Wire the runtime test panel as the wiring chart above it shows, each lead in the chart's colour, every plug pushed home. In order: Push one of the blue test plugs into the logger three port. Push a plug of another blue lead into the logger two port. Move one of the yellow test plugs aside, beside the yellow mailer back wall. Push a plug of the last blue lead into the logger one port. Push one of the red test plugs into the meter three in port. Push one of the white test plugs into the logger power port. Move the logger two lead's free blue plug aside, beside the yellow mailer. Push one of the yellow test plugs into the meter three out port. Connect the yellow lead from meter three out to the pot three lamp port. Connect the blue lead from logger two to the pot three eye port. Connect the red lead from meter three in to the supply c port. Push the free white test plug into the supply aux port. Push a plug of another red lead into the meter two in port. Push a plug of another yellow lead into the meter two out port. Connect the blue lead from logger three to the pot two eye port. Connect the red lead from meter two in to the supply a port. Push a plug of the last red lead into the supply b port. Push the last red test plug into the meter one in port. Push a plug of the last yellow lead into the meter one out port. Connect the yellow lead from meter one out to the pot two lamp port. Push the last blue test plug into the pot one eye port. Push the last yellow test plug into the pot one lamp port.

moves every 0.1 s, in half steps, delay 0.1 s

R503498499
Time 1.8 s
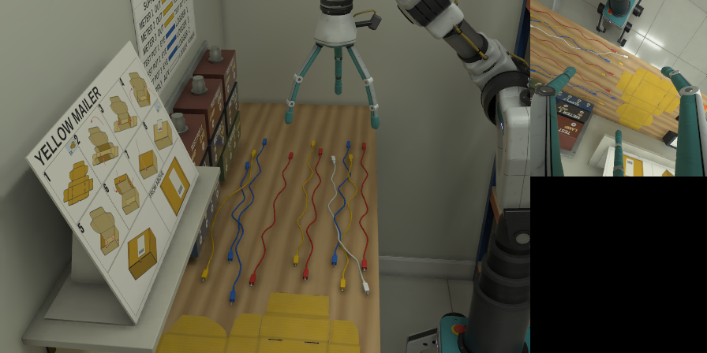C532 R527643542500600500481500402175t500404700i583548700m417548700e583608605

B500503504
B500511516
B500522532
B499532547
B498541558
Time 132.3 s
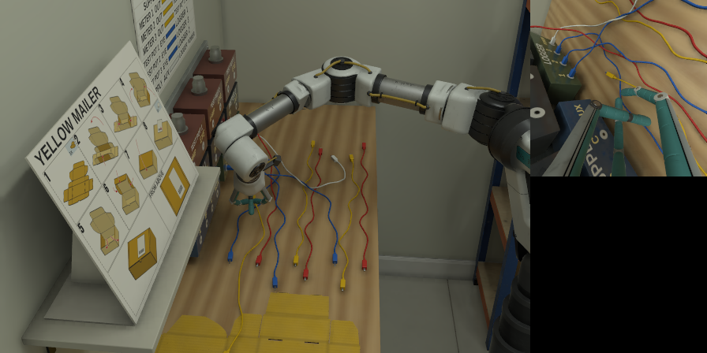C532 R480742611498579561503561421038t500553655i510506700m491506699e542665630

R505516530501492503500
R510534562501486503500
R514550589502480501500
R514552591500480500500
R511552566500484500500
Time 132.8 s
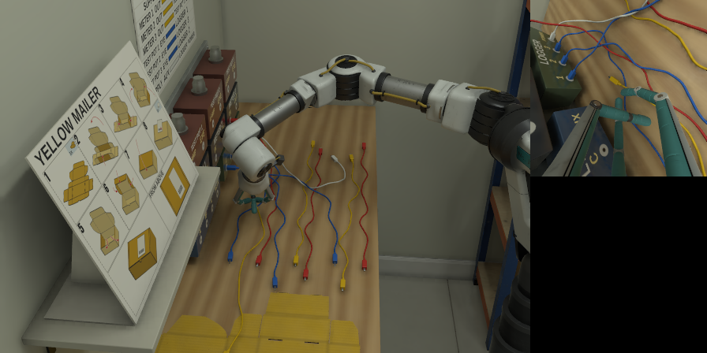C532 R481750624492578561510562422038t500553655i510506700m491506699e548668640

R507546537e517514524
R506534513
R504518501
hold
R501506503m500501501
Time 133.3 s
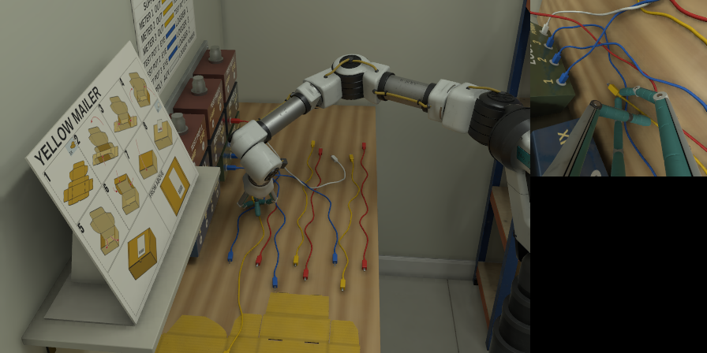C532 R482756628489578561513562423036t500553655i509502699m490504699e550669643

Rm501503502
R501504503m501505502
Rm500507503
Rm499509502
Ri500503501m498511502
Ri484494493m510498495
Rm518494493
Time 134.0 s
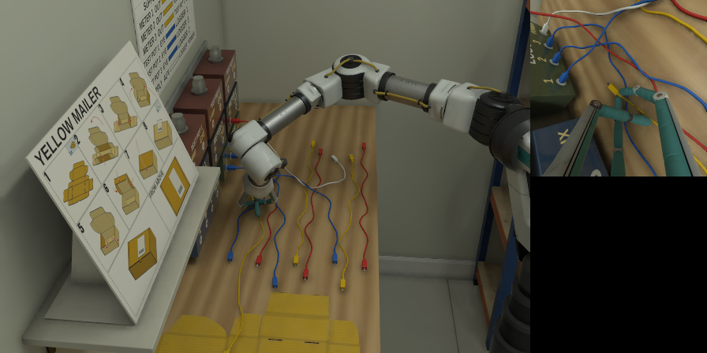C532 R481756628489579561513562423034t500553655i508502698m492504699e550670643

Ri482493492m518494493
Ri479496491
Ri478499491
hold
Ri480500492
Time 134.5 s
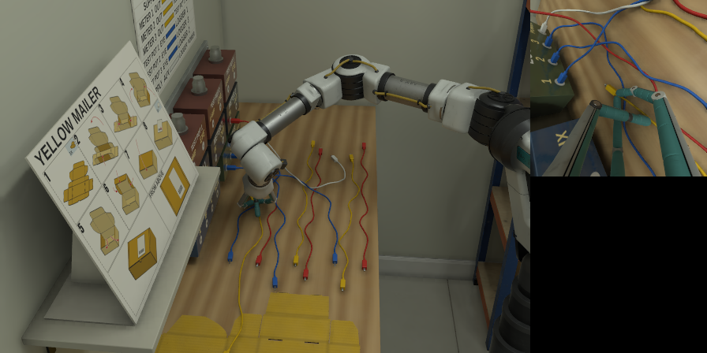C532 R481757628489579561513562422031t500553655i505498696m493501698e550670643

Ri481500493
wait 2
R502478501
R504454501500498500500
R507420509500490500500
R512398518500478500500
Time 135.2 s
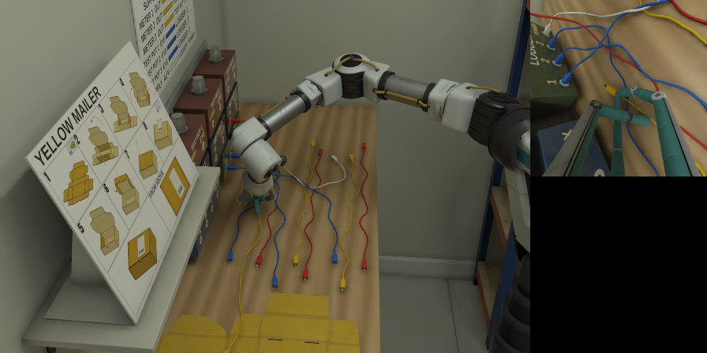C532 R482751629488579561514562423031t500553655i505498696m493501698e552668645

R519388540502468501500
R524388559500460500500
R530394578500456500500
R534400588500454500500
R538408596502454501500
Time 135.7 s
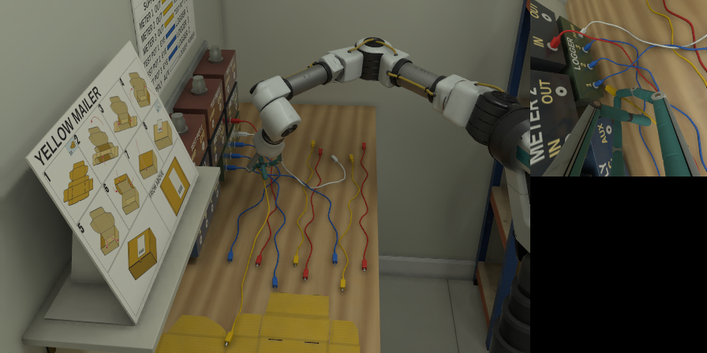C532 R485729641472579554535561429031t500553655i505498696m493501698e571664662

R538416601502454501500
R541426608503454499500
R541434615503454499500
R543446620502454501500
R544454624502454501500e630572529
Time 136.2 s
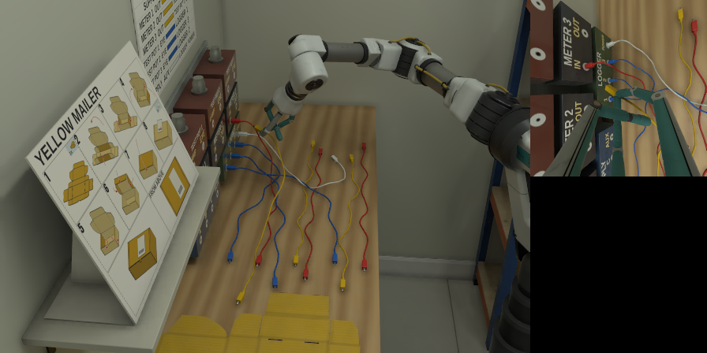C532 R492714664455579542557562445031t500553655i505498696m493501698e600673677

R540466627502454501500
R531474630502454501500
R521488633502452501500
R510498635502452501500e556540500
R493510633502454501500e524524499
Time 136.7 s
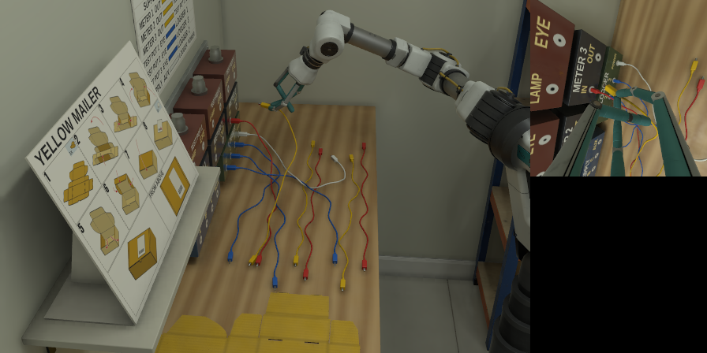C532 R497710691444579525572561468031t500553655i505498696m493501698e620685679

R472520620501456503500e490508498
R448528589502460501500
R434530554501468503500
R444522523504480501500
R467512507
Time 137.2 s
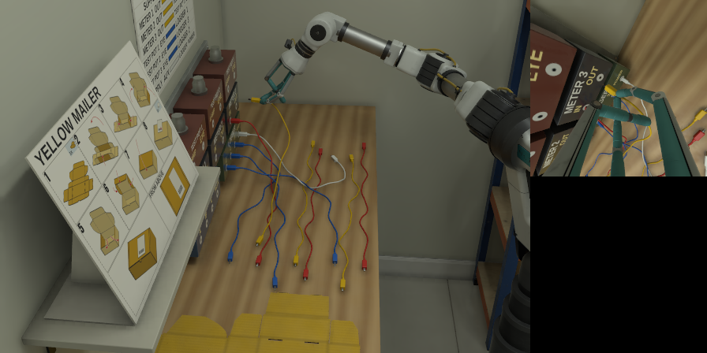C532 R485716708439579509578561489031t500553655i505498696m493501698e614683679

R489500500501496503500
hold
hold
hold
hold
hold
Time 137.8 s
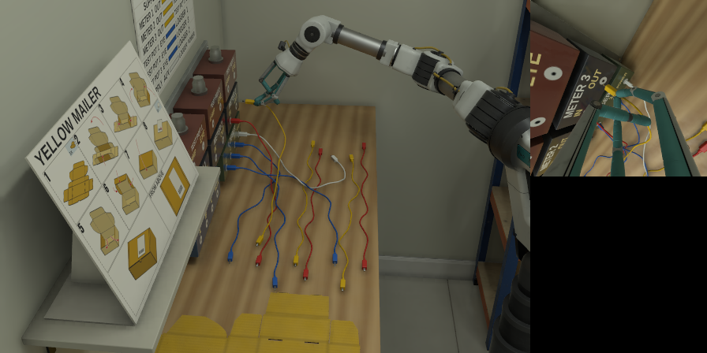C532 R484716708438578508578562489031t500553655i505498696m493501698e613683679

hold
R496506500501500498500
R487514501
R484516502
R489510500
hold
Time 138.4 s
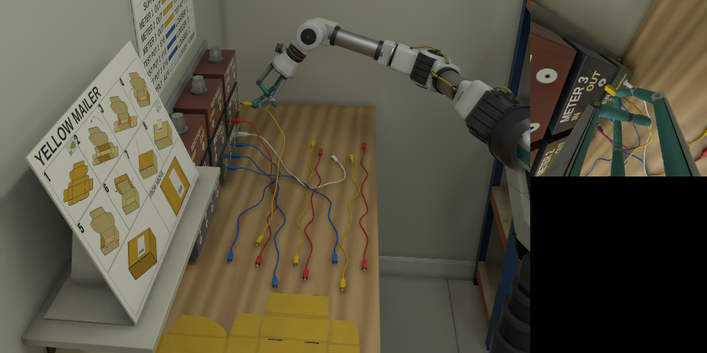C532 R482719708439579508578561490031t500553655i505498696m493501698e611681679

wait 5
R501496496
hold
hold
R503496497
R503496497500502500500
R497500497
R491504496
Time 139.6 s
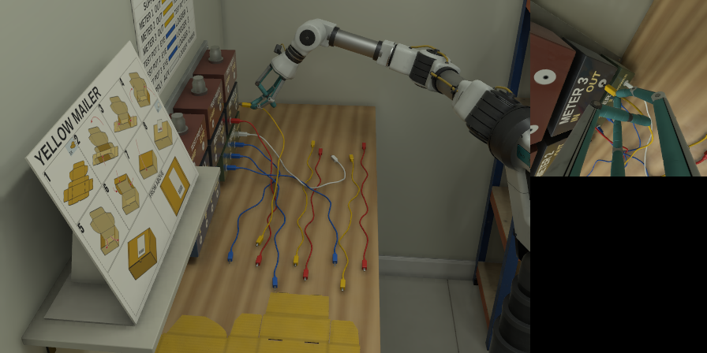C532 R481719708439579509578561489031t500553655i505498696m493501698e611681679

R486506497
R484504496
R489498496
R491490494
R491484494
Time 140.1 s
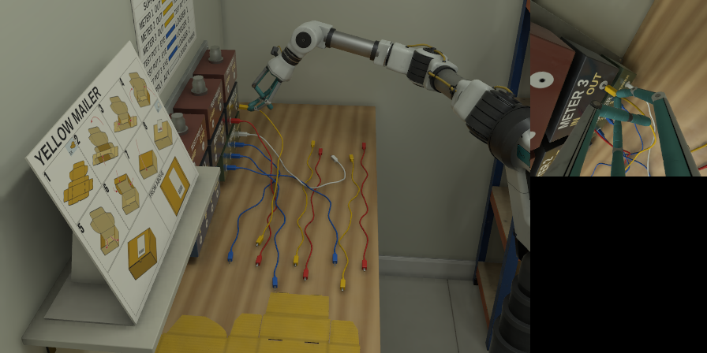C532 R479720708439579509578561489031t500553655i504500696m492503699e608679678

R492482493
hold
hold
hold
hold
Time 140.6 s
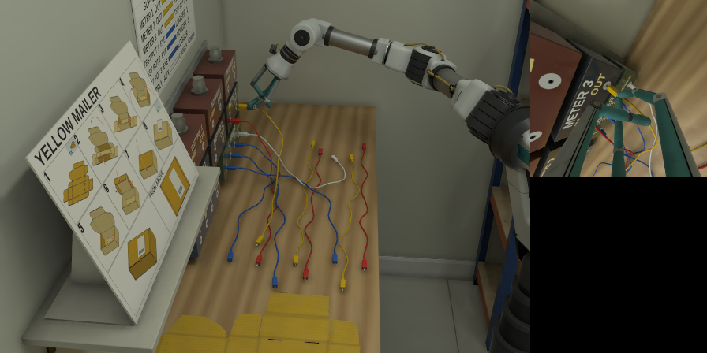C532 R478719708440579509578561489032t500553655i504502696m492504699e607679678

R491490496
R484486496
R475484497
R469482497
R467482498
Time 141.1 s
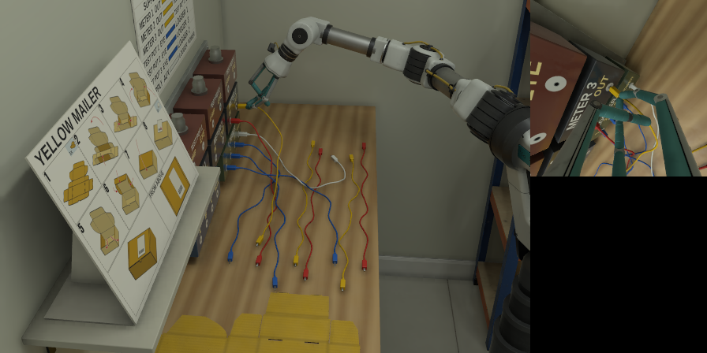C532 R476717708440580509579561488036t500553655i504508697m492509699e604677678

R467484498i482488492m518488493
Ri482489492m518489493
R484494496
R503504493m518485492
R518514492
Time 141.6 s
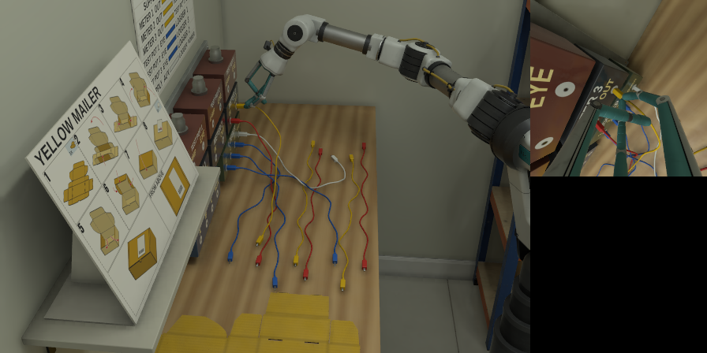C532 R474716708440580509579560489040t500553655i504512698m492512700e602675677

R521514491
hold
hold
hold
Rm516496494
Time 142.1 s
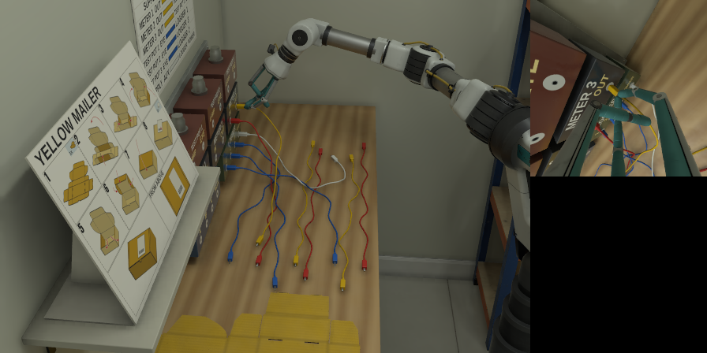C532 R476718708439579509578561489031t500553655i505502697m494502698e606678678

hold
Ri507504500m493504500
Ri510506500m490506500
Ri509506499m491506499
Ri505504500m496503500
Ri498499502m503499501
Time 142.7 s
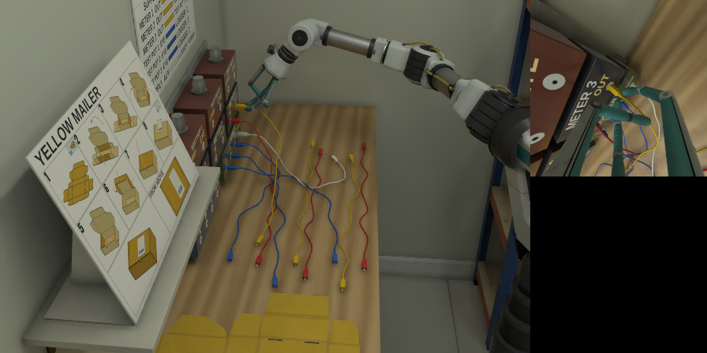C532 R476719707439579509578561489045t500553655i514507696m485508698e606678678

Ri496498503m505498502
Rm505498501
Ri497499501
hold
hold
R514476497e496506499
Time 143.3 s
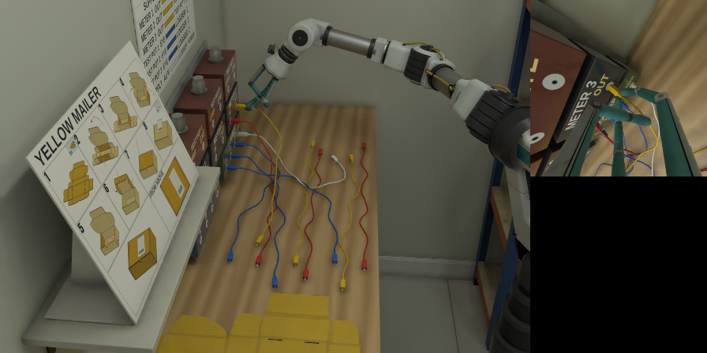C532 R476719708439579509578561489038t500553655i510506699m490506699e606678678

R528456494500498500500
R555434485499488502500
R577428472500476500500
R593444448500466500500
R595470421500458500500e559548502
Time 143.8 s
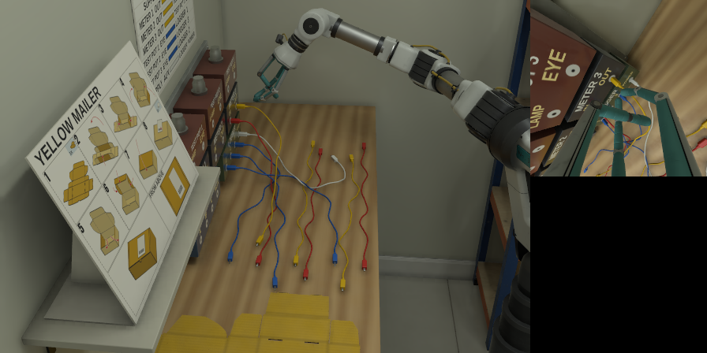C532 R487708703438579503578562497038t500553655i510506699m490506699e613683679

R589500399500456500500e565552499
R580518388498454499500e562550496
R570530381498454499500e552544494
R559536377498454499500e542540493
R543538373498454499500e526532493
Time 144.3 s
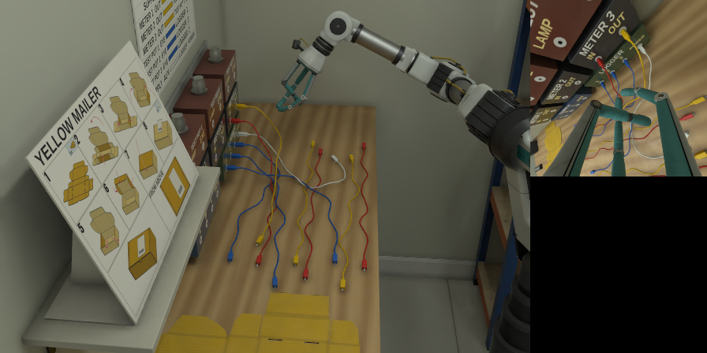C532 R503711680440578484575562522038t500553655i510506699m490506699e626693678

R529540370498454499500e515522495
R511540367498454499500e499512497
R499542366498454499500e483502500
R488542366498454499500e471492502
R483542367498454499500e463488503
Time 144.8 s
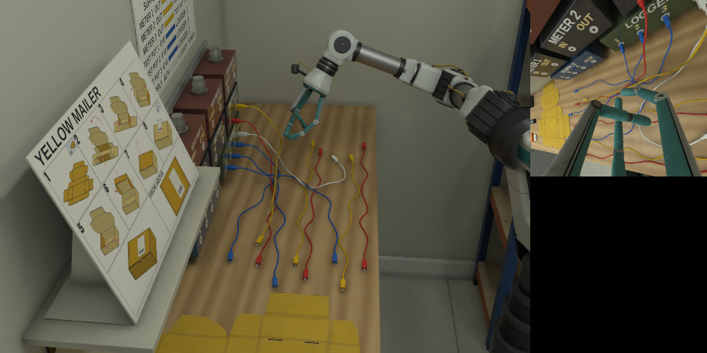C532 R506720651449579465564562545038t500553655i510506699m490506699e626695678

R485540368498454499500e452480503
R488540366500454500500e452478503
R490540365499456502500e444468502
R492542366499456502500e439452502
R489546369498456499500e431434501
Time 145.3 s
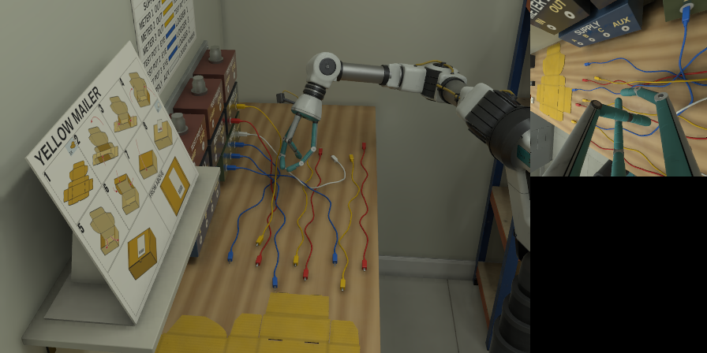C532 R504730622464579450546561564038t500553655i510506699m490506699e616689678

R480550376500456500500e416424495
R460554409499462502500e402428487
R446554447499470502500
R451540477497482501500
R469522490497490501500
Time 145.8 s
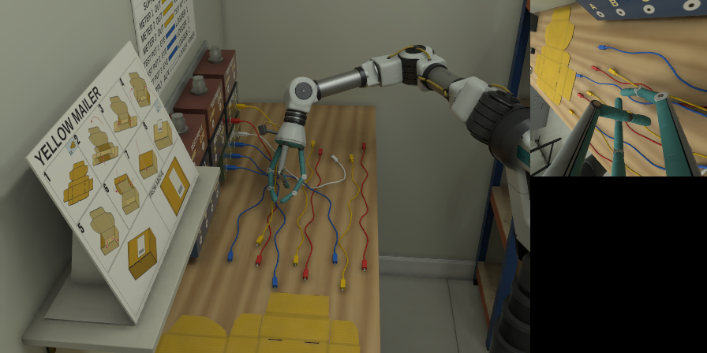C532 R496741604478579443528561574038t500553655i510506699m490506699e597675676

R491506496499496502500
hold
R503498499
hold
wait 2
R488516470
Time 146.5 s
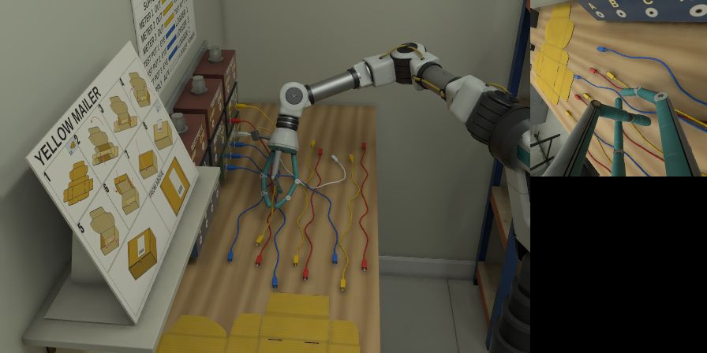C532 R495742604479579442527562574038t500553655i510506699m490506699e595675675

R475536443500498500500
R465552420501496498500e422488468
R464556417e422494463
R473552438
R487546463
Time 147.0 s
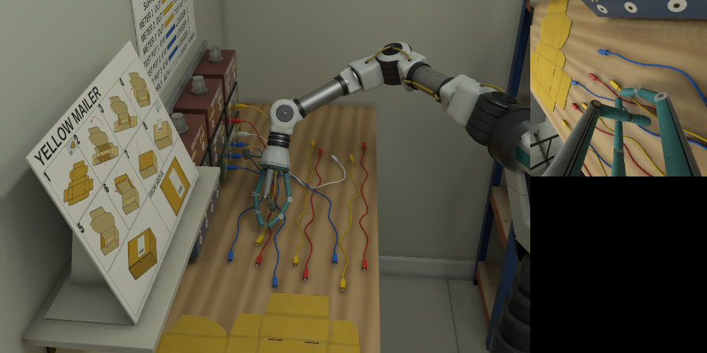C532 R488753590481579442526561575038t500553655i510506699m490506699e582672669

R498534484
R500518494
Rm500501501
Ri501501501
Ri501502502
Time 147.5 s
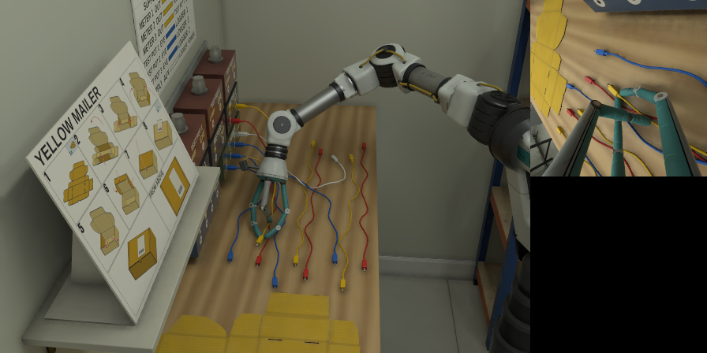C532 R487756589480579442526562574036t500553655i509504699m490504698e579673668

Ri501503503
R501506496i502505503
Ri503506503
Ri493498497m518492492
Ri483492492m517492492
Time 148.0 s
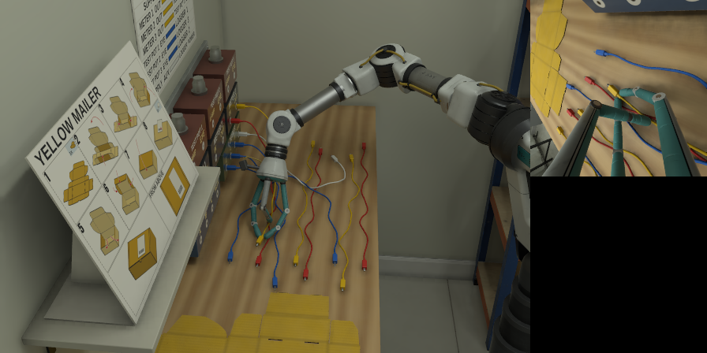C532 R487756589480579442526562574033t500553655i508502699m493502697e579673668

Rm519492492
Rm520494491
Ri484495494m521496491
hold
Ri483495494m519496492
